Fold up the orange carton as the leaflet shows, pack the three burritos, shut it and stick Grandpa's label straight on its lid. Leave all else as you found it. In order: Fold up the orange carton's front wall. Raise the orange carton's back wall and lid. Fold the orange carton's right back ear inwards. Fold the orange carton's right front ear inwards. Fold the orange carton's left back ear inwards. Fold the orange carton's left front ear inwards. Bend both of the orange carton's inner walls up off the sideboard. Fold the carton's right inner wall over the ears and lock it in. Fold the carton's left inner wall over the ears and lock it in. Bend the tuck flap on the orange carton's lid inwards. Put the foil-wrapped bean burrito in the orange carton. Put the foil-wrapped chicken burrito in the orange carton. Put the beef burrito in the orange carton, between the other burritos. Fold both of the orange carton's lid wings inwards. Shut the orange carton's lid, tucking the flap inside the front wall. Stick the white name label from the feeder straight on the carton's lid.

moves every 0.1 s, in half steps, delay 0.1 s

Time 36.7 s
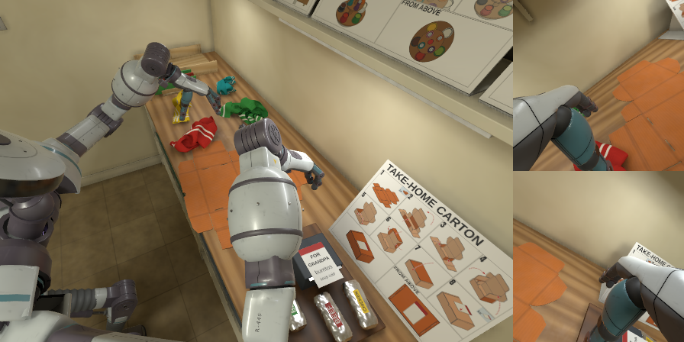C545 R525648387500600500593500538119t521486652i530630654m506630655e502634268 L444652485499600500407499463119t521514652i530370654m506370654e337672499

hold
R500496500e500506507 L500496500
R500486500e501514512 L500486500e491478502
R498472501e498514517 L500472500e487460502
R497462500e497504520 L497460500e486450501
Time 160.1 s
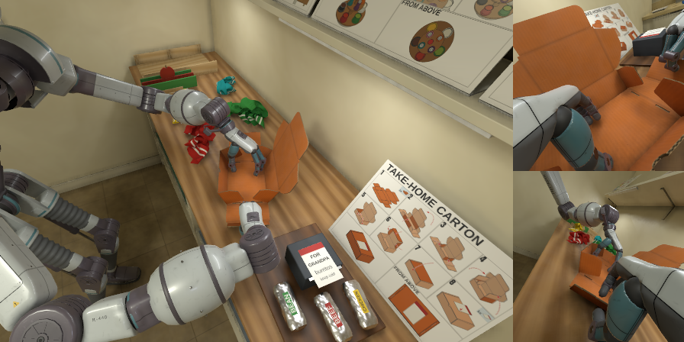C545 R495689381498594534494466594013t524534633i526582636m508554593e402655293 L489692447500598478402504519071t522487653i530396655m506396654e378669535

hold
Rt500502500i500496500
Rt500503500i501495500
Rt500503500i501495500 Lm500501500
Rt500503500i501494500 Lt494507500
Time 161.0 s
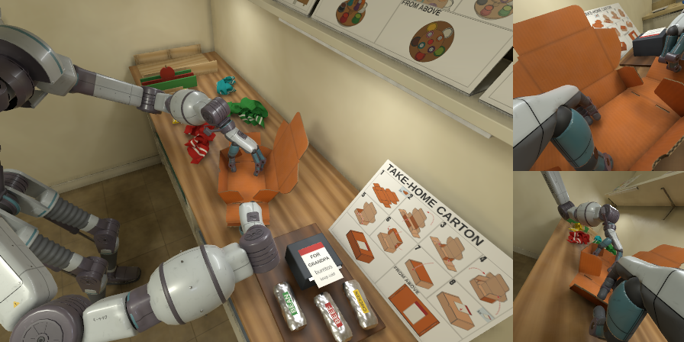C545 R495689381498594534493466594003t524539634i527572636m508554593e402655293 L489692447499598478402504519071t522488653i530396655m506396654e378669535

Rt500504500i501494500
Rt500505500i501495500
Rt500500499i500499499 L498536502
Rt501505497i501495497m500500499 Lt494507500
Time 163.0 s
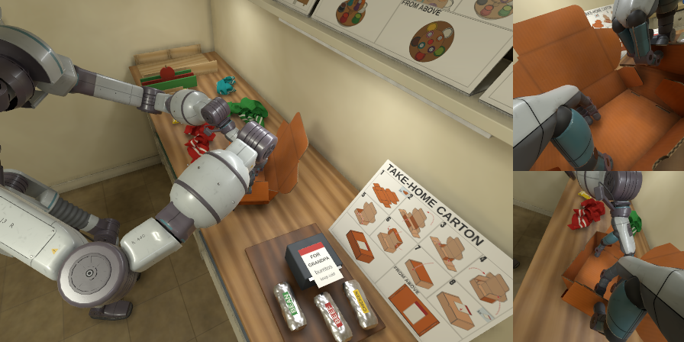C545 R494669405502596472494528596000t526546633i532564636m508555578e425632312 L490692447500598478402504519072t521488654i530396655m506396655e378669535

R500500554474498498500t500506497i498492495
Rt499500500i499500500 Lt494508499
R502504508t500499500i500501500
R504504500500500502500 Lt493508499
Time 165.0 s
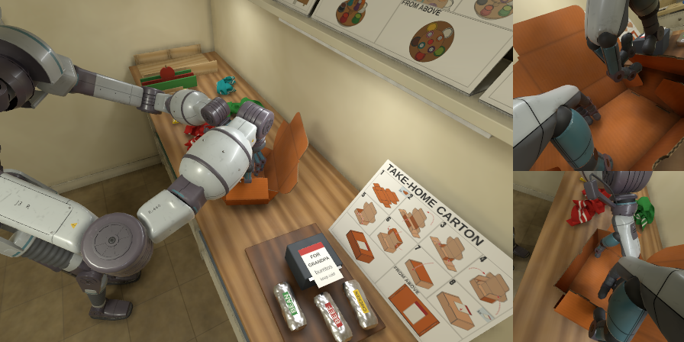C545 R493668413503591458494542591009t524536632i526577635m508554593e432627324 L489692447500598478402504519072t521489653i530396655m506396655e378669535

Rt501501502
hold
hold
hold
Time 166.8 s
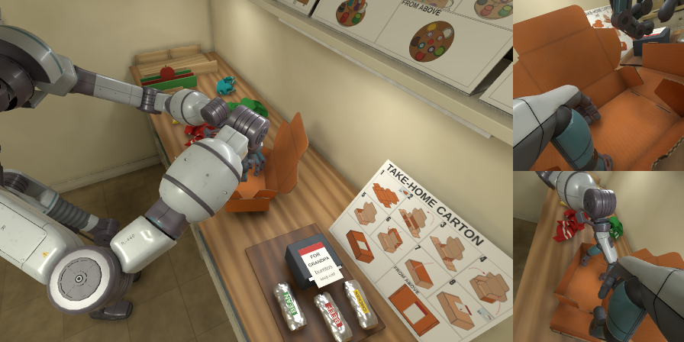C545 R491655405500599485509515598006t524539633i526577635m508554593e423630306 L489692447500598479402504519072t521488653i530396655m506395654e378669535

R496502448524524500500
R494506452518530502500
R494510458514534502500e448510438
R492512460512534502500 Lt494505501
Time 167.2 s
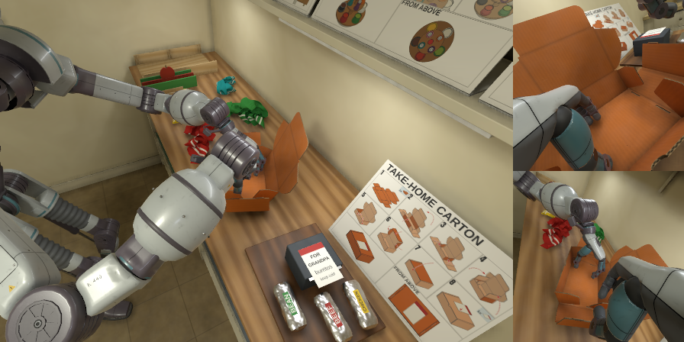C545 R490654394499600502527498596006t524539633i526577635m508554593e412635291 L489692447500598479402504519072t521488653i530396655m506396655e377669535

R490514460512534502500
R490518460512534502500
R492518460512534502500
R492518460512534502500
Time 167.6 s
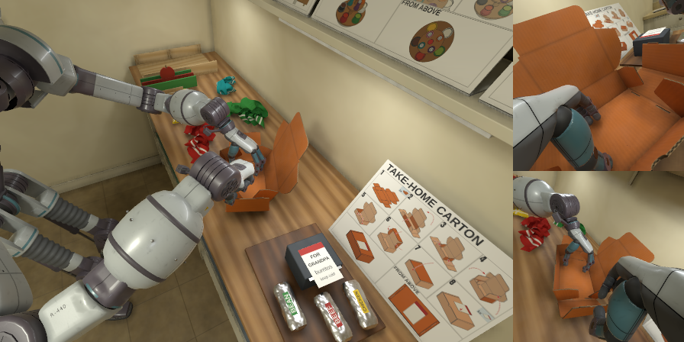C545 R487656386500599511550490586006t524539633i526577635m508554593e401637279 L489692447500598479402504519071t521487654i530396655m506396655e378669535

R492514468508526502500 Lt499501500i500502500m500501500
R498508484504512502500 Lt500494499i500505499m500503499
Lt501489499i500508499m500505499
Lm500504499
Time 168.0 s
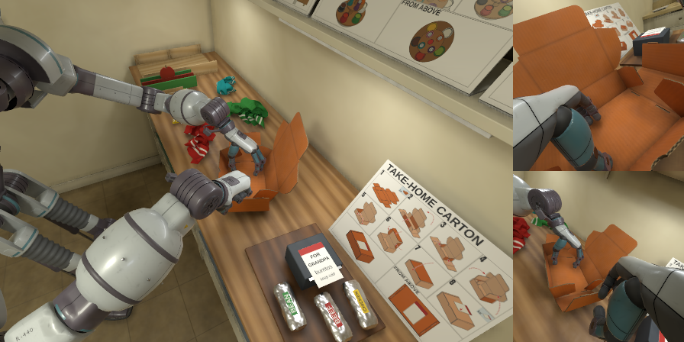C545 R485658379501598518565486575006t524539633i526577635m508554593e392638272 L489692447500598479402504519069t521487654i530398655m506396655e378669535

L502536500t500493500i500501500m500501500
Lt499496500i500497500
Lt498498500i500496500m500499500
R506510498 Lt498499500i500496500m500498500
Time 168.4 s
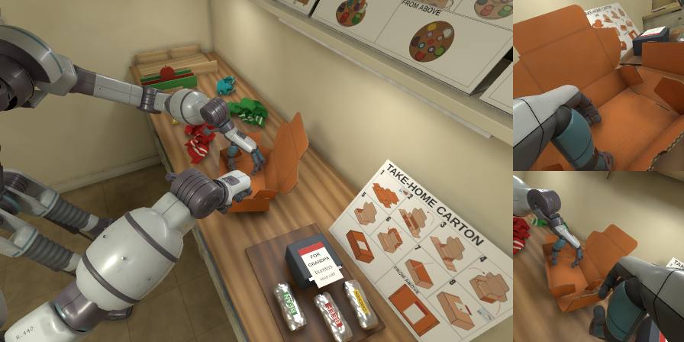C545 R485658380501598517565486575006t524539633i526577635m508554593e392638272 L489692448500598479402504519064t523485653i530402654m506399654e377669536

R508512498 Lt498500501i500497501
Lt498500501
Lt498500501m500498501
Li500499500
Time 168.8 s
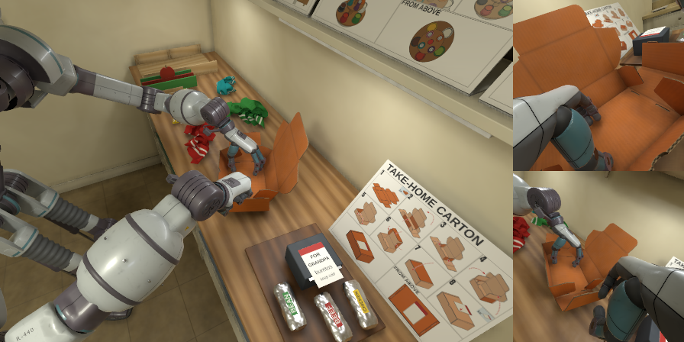C545 R485659379501598517565486575006t524539633i526577635m508554593e392638272 L489692448500598479402504519068t523486653i530398655m506397654e377669536

Lt499500500
Rt500500501i500501502
Rt500495507i499509511m500502507
Rt500480518i498527519m498511535
Rt499460520i501539517m497544557
Rt498458512i504540507m497571551
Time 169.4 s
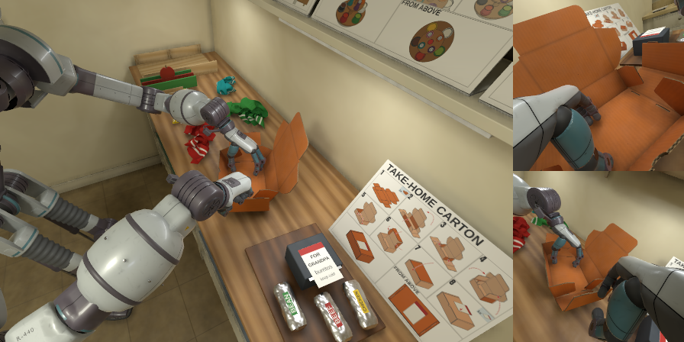C545 R485659379501598517565486575018t524533641i525588647m508555603e392638272 L489692448500598479402504519069t523487653i530397655m506397654e377669536

Rt499467502i505523500m499565527
Rt498483497i503512498m501532505
Rm501513500
hold
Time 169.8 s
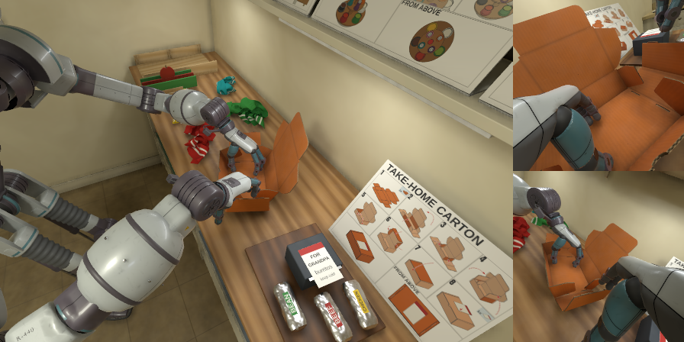C545 R485659379501598517565486575116t523489653i529627654m506626655e392638272 L489692448500598479402504519069t523487653i530397655m506397654e377669536

Rm500504500
R502506500502506500500t500507501i500495501m500497499 L500528498
R490514496508518500500t500511501i500492501m500492499 L500506498t498500501
R478520490514530498500t500513501i500489501m500490500 L500478498t499494500i500507499m500506500
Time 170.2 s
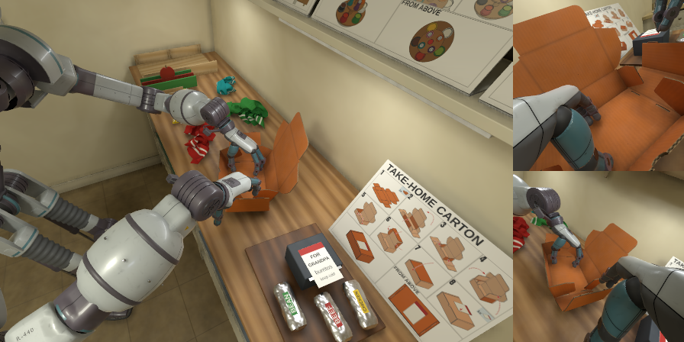C545 R485659379501598518566486574119t522488652i529628654m506629655e392638272 L489692448500598479402504519069t523487653i530397655m506397654e377669536

R470522488516536498500t500511500i501490500m500489500 L500442498t499484499i500513499m500509499e508480512
R466518488516536496500t499506500i501490500m500489500 L500414502t501473496i500519498m500512498
R464522490516536496500t499505500i500496500m500495500 L502414512500506498500t499501500i500500501m500500501
R474520494512526498500i500496500m500495500 L504444512500508500500t499507501i500497501m500500501
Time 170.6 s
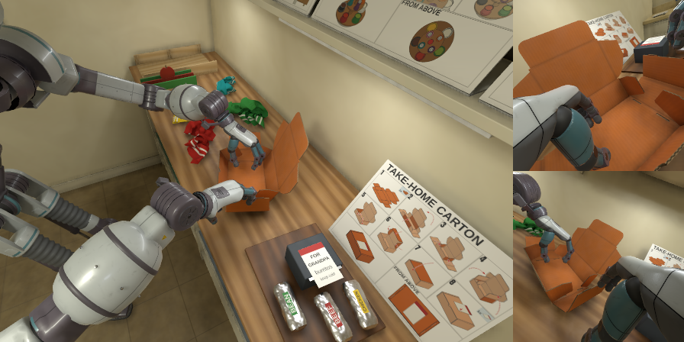C545 R480663377508596527581478555092t522503653i530614655m506616654e380640264 L489682448502598478402506519045t522472652i530409654m506405653e379665537

R490512498506512500500t500505500i500499500m500499500 L506478508t499508502i500498501m500502501
Rt501511500i500495500m500498500 Lt500498501i500505500m500508500
Rt500501500i500499500m500498500 Lm500505500
Lt500495500i500505500m500505500
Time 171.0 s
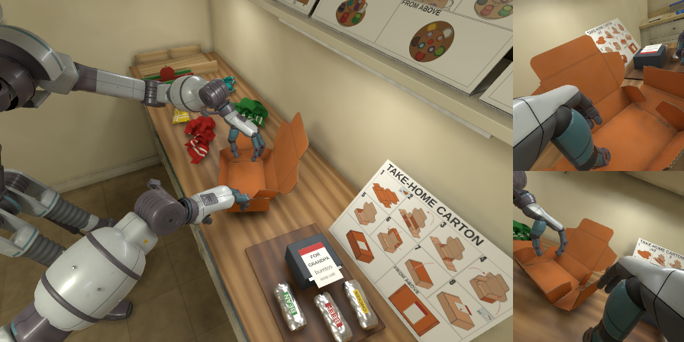C545 R477665377512594531587475543083t521508653i530611655m506612654e375641262 L490675449501598478403506522047t521476653i530409655m506408654e382662538

Rt500494500 Lt500495500i500504500m500504500
R496502500502504500500t500497500 L500498500500504500500t500492498i500505499m500503499
R490506500504512500500 L502492504502510500500t500501500i500501500m500501500
R484512500506520500500 L504488508502518498500t500501500i500501500
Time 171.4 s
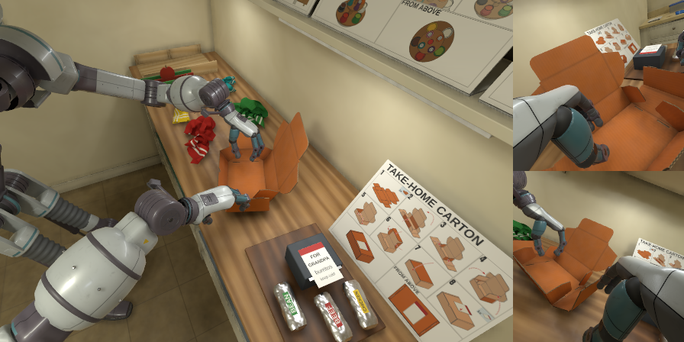C545 R477665377512594532587474542084t521506653i530610655m506611654e374642262 L490674449501598478403506523035t521470653i530415655m506414654e382662538

R482514502508522498500 L502486508502520498500t501492499i500506499m500503500
R482522504508524500500 L502488508502524500500t500501500i501500500m500501500
R488534512508530506500 L506490510502530500500t500500501i500498500
R496546522506536512500 L510494514504536500500t499504501
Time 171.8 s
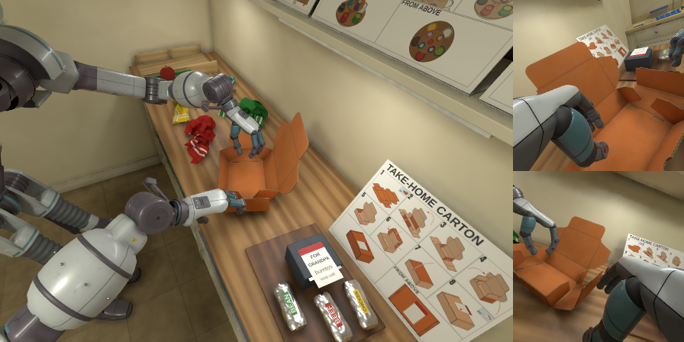C545 R474667377517592535592472527084t521506653i530610655m506610654e370646261 L490671451499598480407507537028t522466652i530419654m506416654e383658540

R502552528506538514500 L512498518504538500500
R502542524504532510500 L512498520502538500500
R500524514502518506500 L510496520502538500500
L508496520504538500500
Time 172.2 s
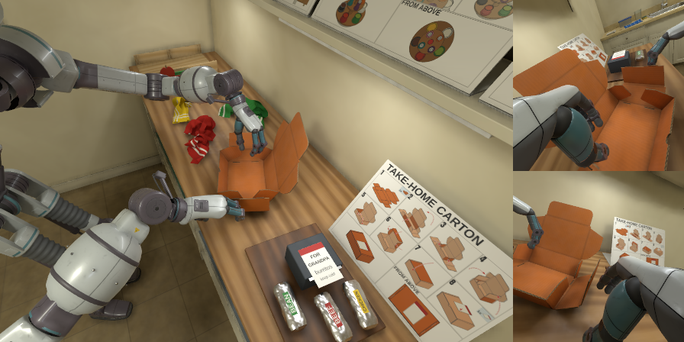C545 R474677382518592535598480502084t521506653i530610655m506610654e371658270 L493670454495598483420506560034t521469653i530415654m506415654e386654540

L508498518504538500500
L510500518504538500500
R500502500 L512498518504538500500
L512496520504538500500
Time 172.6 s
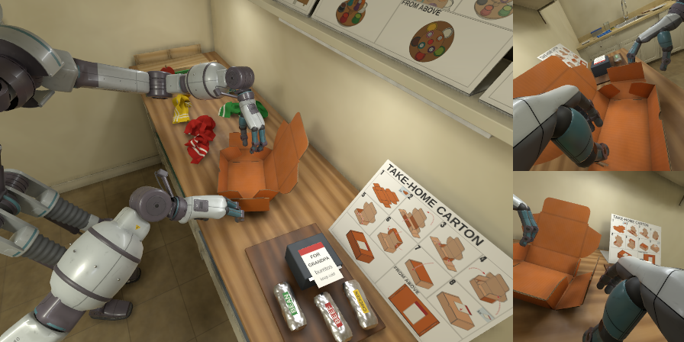C545 R473677382518592535598481500084t521506653i530610655m506610654e372660271 L494670458491599488440505580034t521469653i530415654m506415654e391651538

L510498520504538500500
L510498518504538500500
L510498518504538500500
L510496518504538500500
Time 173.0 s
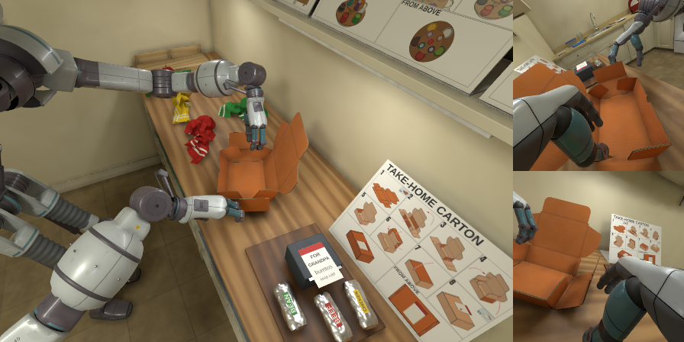C545 R473677382518592534598481500084t521506653i530610655m506610654e372660271 L496669463489599493465503594034t521469653i530415654m506415654e397647534

L510498518504538500500
L508498516504532500500
L506498508504518502500
hold
